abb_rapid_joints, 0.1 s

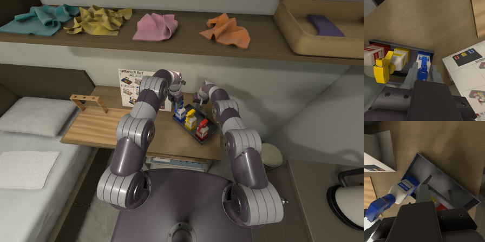R joints -12 77 15 29 15 47 -3, 654 -21 162, 19 24 -95, 12 -97 -22, 0. L joints -8 64 7 56 0 54 149, 592 116 212, -2 1 -100, 64 77 0, 33. Torso joints 837. Base. Camera 9 8 921, 55 6 -83, 11 -99 0
T_ROB_R: MoveAbsJ [-11.8,76.5,14.9,28.5,15.3,47.1,-2.7], vmax, fine, tool0;
T_ROB_R: g_MoveTo 0.0;
T_ROB_L: MoveAbsJ [-8.0,64.1,6.7,55.9,-0.4,54.3,148.6], vmax, fine, tool0;
T_ROB_L: g_MoveTo 33.5;
Set_torso [837.3];
Set_base [0.0,0.0,0.0];

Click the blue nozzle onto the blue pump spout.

T_ROB_R: MoveAbsJ [-11.8,78.9,14.0,27.2,15.5,46.8,-2.9], vmax, fine, tool0;
T_ROB_R: g_MoveTo 0.2;
T_ROB_L: MoveAbsJ [-7.9,64.6,6.5,55.3,-0.3,54.7,148.5], vmax, fine, tool0;
T_ROB_L: g_MoveTo 34.5;
Set_base [-0.1,0.0,0.0];
